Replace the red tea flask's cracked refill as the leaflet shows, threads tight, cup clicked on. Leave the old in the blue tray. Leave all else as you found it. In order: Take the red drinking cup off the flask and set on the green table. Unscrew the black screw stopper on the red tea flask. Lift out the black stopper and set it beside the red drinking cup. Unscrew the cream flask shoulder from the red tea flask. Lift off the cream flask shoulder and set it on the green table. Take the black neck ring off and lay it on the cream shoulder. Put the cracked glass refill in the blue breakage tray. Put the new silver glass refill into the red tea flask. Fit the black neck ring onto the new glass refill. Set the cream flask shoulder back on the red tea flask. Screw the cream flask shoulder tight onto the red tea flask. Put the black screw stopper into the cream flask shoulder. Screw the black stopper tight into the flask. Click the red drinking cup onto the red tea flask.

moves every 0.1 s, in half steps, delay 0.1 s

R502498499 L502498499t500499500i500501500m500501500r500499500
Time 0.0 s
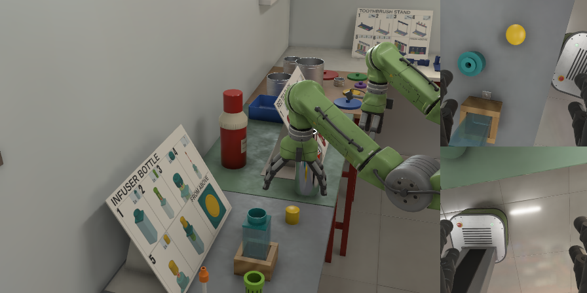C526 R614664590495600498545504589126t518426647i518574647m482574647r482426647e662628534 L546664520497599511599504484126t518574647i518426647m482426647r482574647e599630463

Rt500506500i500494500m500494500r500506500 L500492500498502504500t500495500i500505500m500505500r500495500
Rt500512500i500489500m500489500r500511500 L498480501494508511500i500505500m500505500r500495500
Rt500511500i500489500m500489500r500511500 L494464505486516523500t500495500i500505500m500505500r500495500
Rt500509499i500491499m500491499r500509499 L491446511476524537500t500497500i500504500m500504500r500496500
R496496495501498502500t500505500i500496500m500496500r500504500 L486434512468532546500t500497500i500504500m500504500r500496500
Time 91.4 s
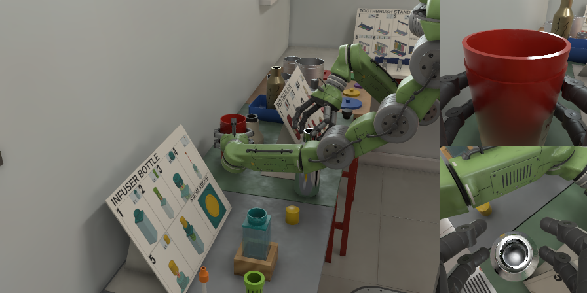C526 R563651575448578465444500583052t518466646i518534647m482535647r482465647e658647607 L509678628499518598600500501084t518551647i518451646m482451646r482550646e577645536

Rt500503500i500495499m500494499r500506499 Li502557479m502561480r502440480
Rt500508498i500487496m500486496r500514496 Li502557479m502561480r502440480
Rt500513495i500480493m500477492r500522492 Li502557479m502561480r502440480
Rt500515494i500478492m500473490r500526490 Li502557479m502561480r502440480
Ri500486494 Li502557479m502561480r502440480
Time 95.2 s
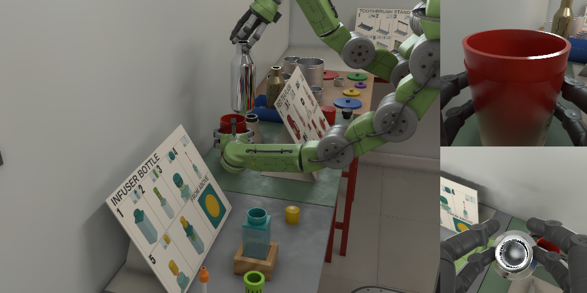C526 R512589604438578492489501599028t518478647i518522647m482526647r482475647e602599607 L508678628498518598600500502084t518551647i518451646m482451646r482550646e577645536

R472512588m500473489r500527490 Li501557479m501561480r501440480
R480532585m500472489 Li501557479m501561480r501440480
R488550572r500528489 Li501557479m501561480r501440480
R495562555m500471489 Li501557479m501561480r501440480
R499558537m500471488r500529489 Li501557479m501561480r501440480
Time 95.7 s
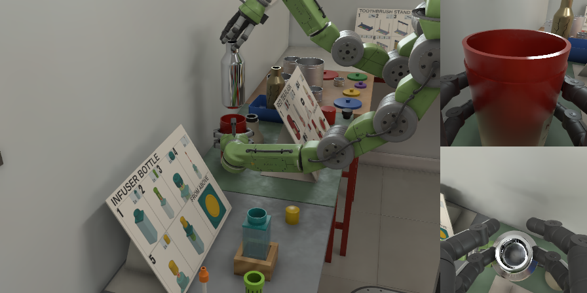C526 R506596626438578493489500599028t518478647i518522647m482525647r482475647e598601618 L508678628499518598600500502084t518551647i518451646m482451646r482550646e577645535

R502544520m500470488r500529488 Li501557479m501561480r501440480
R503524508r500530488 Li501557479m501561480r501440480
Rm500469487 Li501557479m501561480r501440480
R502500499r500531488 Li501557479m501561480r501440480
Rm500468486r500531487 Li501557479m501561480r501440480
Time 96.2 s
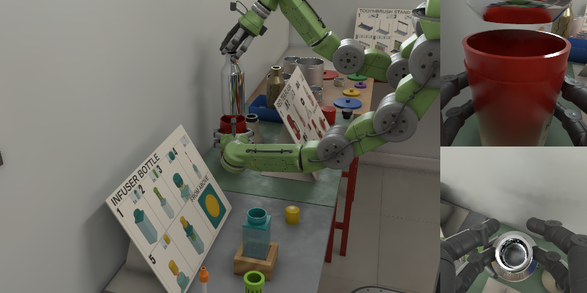C526 R506605630437578494490500599028t518478647i518522647m482525647r482475647e601608621 L508678628499518598600500501084t518551647i518451646m482451646r482550646e577645535

Rr500532487 Li501557479m501561480r501440480
Rm500467486 Li501557479m501561480r501440480
R503500500r500533486 Li501557479m501561480r501440480
R503504500m500466485 Li501557479m501561480r501440480
R503510500r500534485 Li501557479m501561480r501440480
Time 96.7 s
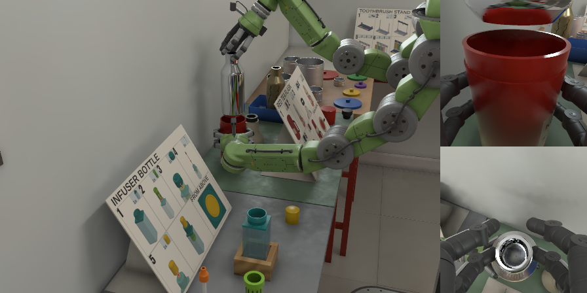C526 R506605630437578494490500599028t518478647i518522647m482525647r482475647e601608621 L508678628499518598600500501084t518551647i518451646m482451646r482550646e577645535

R503518498498500501500m500465485 Li501557479m501561480r501440480
R503524498m500465484r500535485 Li501557479m501561480r501440480
R503532500m500464484r500535484e501526502 Li501557479m501561480r501440480
R503542500r500536484e503534500 Li501557479m501561480r501440480e498504501
R502560499m500463483
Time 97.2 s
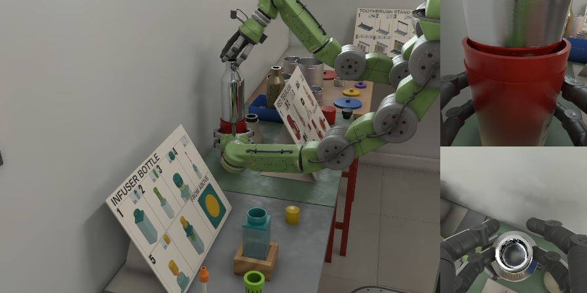C526 R506612630437577493490500599028t518478647i518522647m482525647r482475647e602613620 L508678628498518598600500502084t518551647i518451646m482451646r482550646e577645535

R502574499r500537483
R502584499
R504586499m500462482r500538483
R503586498
R502580499m500461482r500538482
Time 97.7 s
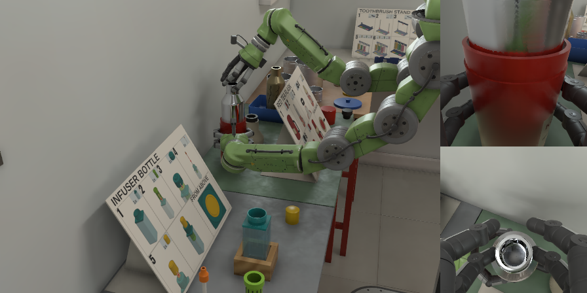C526 R506634630437577493489501599028t518478647i518522647m482525647r482475647e608626619 L508678628499518598600500501084t518551647i518451646m482451646r482550646e577646535

R503566500
R503550500
R503532500
R502520499r500539482
R502512499
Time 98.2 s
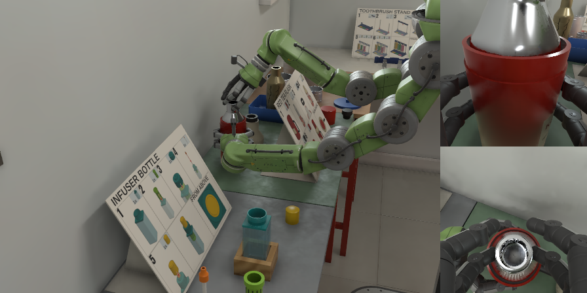C526 R506648630437577493490501599028t518478647i518522647m482525647r482475647e612634618 L508678628499518598600500501084t518551647i518451646m482451646r482550646e577646535

R503506498
hold
R503500500499500498500
hold
hold
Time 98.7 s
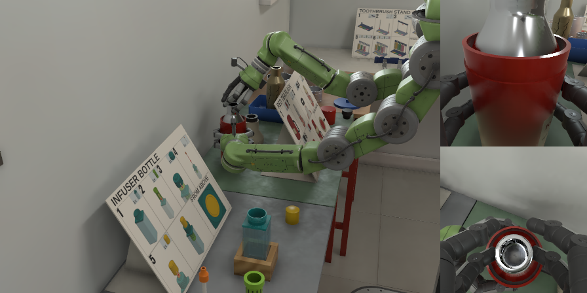C526 R506649630437578493490501599028t518478647i518522647m482525647r482475647e613634618 L508678628499518598600500501084t518551647i518451646m482451646r482550646e577645535

R502498499t500495500i500505500m500466484r500535484
R502496499t500490500i500510500m500471486r500529486
Rt500485500i500515500m500478489r500522489
Rt500483500i500518500m500486492r500514492
Rt500483500i500518500m500493496r500507496
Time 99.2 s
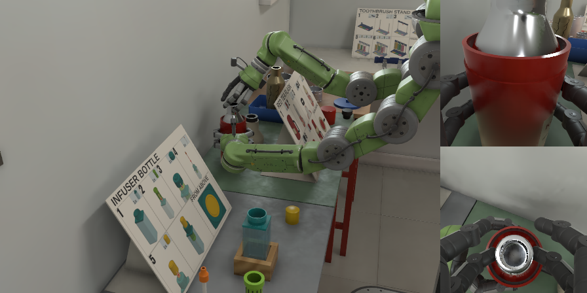C526 R506649630438578493490501599051t518466647i518533647m482526646r482475645e613634618 L508678628499518598600500501084t518551647i518451646m482451646r482550646e577645535

Rt500489500m500497498r500503498
Rm500501499r500499499
Rm500504500r500495500
Rm500508501r500492501
Rm500513502r500487502
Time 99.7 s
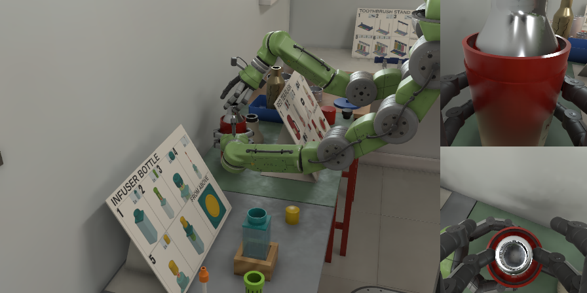C526 R506649630437578493490501599080t518452647i518548647m482529644r482471644e613634618 L508678628499518598600500501084t518551647i518451646m482451646r482550646e577645535

Rm500516502r500485502
Rm500513501r500487501
hold
R503496500t500503500i500498500m500496500r500505500
R506490501t500505500i500492500m500495500r500505500
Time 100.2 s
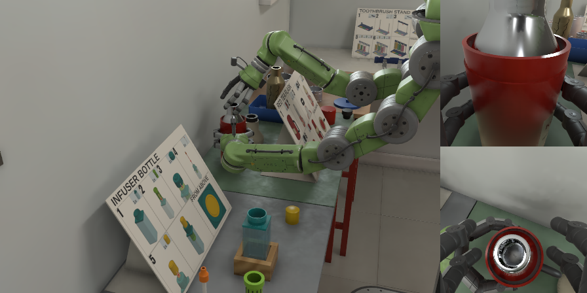C526 R506649630438578493490501599080t518452647i518548647m482546646r482454646e613634618 L508678628499518598600500501084t518551647i518451646m482451646r482550646e577645535

R510480500i500490500m500495500r500505500
R519464506t500504500i500496500m500495500r500504500
R530452515t500504500i500496500
R541456534501500494500t500504500
R551470555502500489500i500494500m500495500r500505500
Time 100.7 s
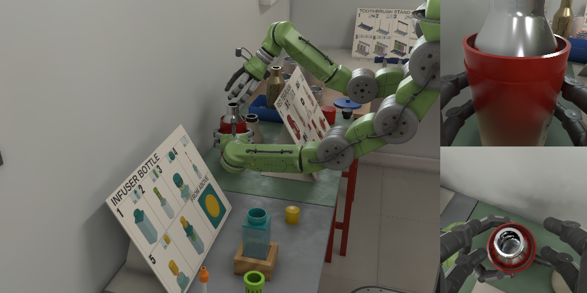C526 R511641632438578493489501599065t518459647i518540647m482539647r482461646e614632619 L508678628499518598600500501084t518551647i518451646m482451646r482550646e577645535

R551494572502500479500t500509499i500485498m500486498r500514498e493474532
R548520581504500468500t500501500i500500499m500501500r500500501e481470538
R537542584504500460500i500504500r500496501e467466540
R528556581504500458500r500493501
R522568575506500457500t500499500
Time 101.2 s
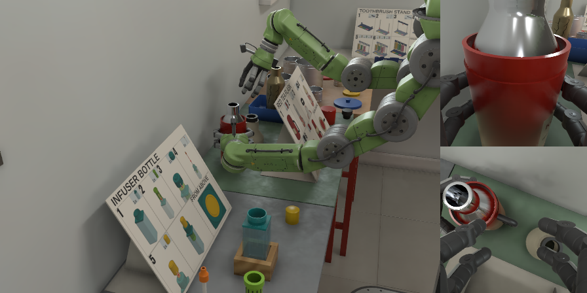C526 R523645652459591495490501599057t518462647i518536646m482536646r482464647e611625627 L508678628499518598600500501084t518551647i518451646m482451646r482550646e577644536

R515572570506500457500m500501500
R509574562506500459500
R505572555506502464500
R501558539506500474500
R501536522504500485500
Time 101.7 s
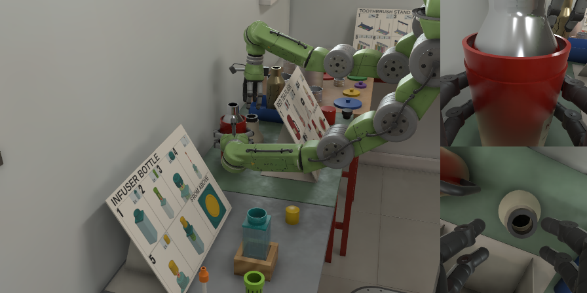C526 R527665670496600498490501599059t518462647i518538647m482538647r482462647e599616636 L508678628499518598600500502084t518551647i518451646m482451646r482550646e577644536

R501516509
R501504502502500499500
hold
hold
hold
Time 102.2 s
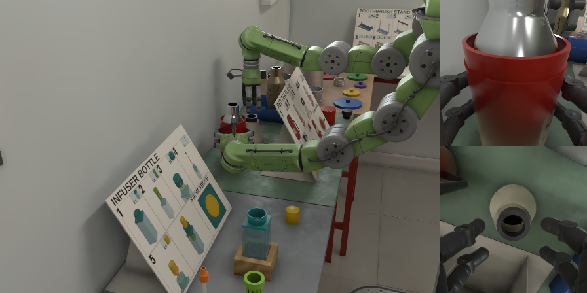C526 R527668672501600499490501599059t518462647i518538647m482538647r482462647e595614638 L508678628499518598600500501084t518551647i518451646m482451646r482550646e577644536

hold
R502510499501500502500t500505500i500495500m500495500r500505500
R500524497
R500538497t500505500i500495500m500495500r500505500
R500542497t500505500i500495500m500495500r500505500
R502536499t500505500i500495500m500495500r500505500
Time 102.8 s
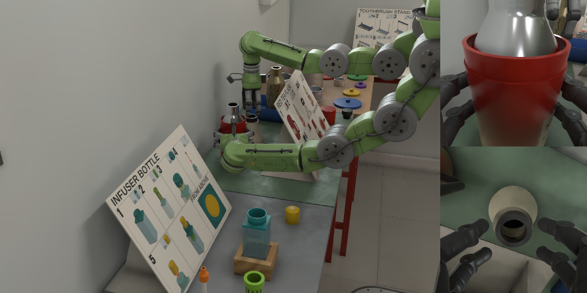C526 R527673672500600500490500599051t518467647i518533647m482534647r482467647e596616638 L508678628499518598600500501084t518551647i518451646m482451646r482550646e577644536

R502524499t500506500i500495500m500495500r500506500
R502510499501500502500t500506500i500495500m500495500r500506500
Rt500506500i500495500m500495500r500506500
Rt500506500i500495500m500495500r500506500
Rt500506500i500495500m500495500r500506500
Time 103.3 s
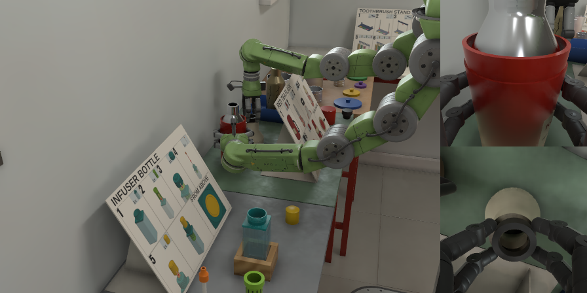C526 R527679672500600500490500599035t518476647i518526647m482527647r482474647e596619637 L508678628499518598600500501084t518551647i518451646m482451646r482550646e577644536

Rt500503499i500495499m500496499r500505499
Rt500509496i500485495m500486495r500514495
Rt500515494i500476491m500476491r500523491
Rt500517493i500474490m500474490r500526489
hold
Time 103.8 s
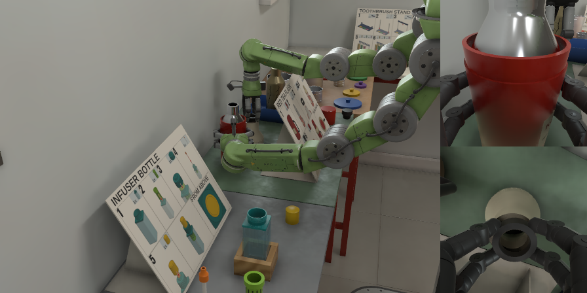C526 R527679672500600500490500599028t519480646i518523646m482524646r482477647e596619637 L508678628499518598600500501084t518551647i518451646m482451646r482550646e577644536

Ri500476491m500477491
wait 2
R502492499
R500482497
R500462493
R496440488e492480499
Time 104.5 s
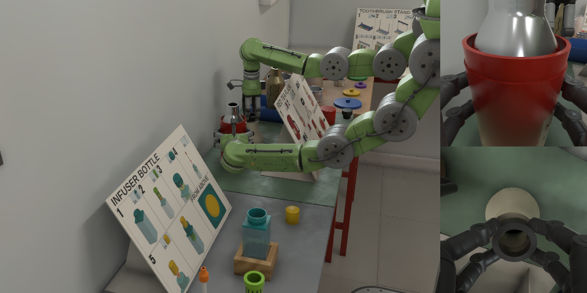C526 R526677672499600500490500599027t519480646i518523646m482523646r482478646e596618637 L508678628499518598600500501084t518551647i518451646m482451646r482550646e577644536

R491422477
R486410466
R481408452
R476414441
R473424431
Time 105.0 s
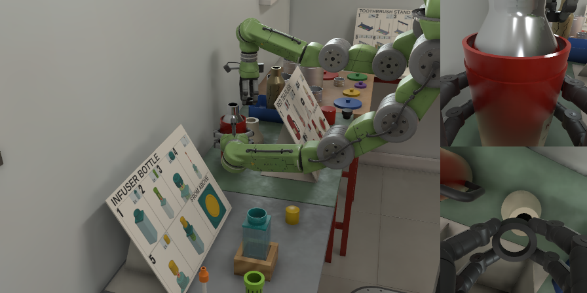C526 R523657665499600501490499599027t519480646i518523646m482523646r482478646e594609634 L508678628499518598600500501084t518551647i518451646m482451646r482550646e577645535

R469434422
R466448414e472458464
R465462409e469466460
R468482410e472478461
R470496416
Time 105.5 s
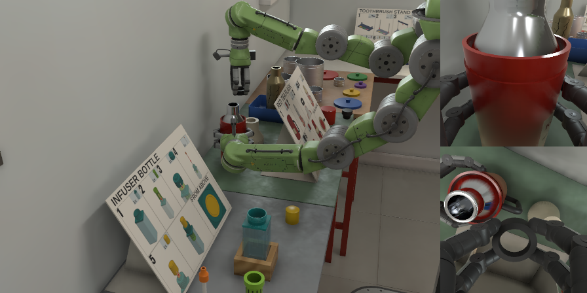C526 R514642644500600501490499599027t519480646i518523646m482523646r482478646e587597625 L508678628499518598600500501084t518551647i518451646m482451646r482550646e577645536

R479506436
R487506460
R496506481
hold
hold
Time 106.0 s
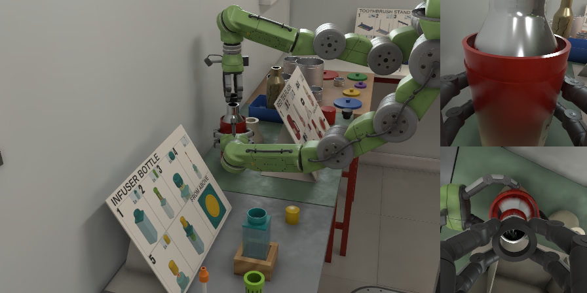C526 R508642629500600501490499599027t519480646i518523646m482523646r482478646e584595618 L508678628499518598600500501084t518551647i518451646m482451646r482550646e577645536

hold
hold
R503502500
R503508500i501476490m501477491r501524490
R504514499i501476490m501477491r501524490
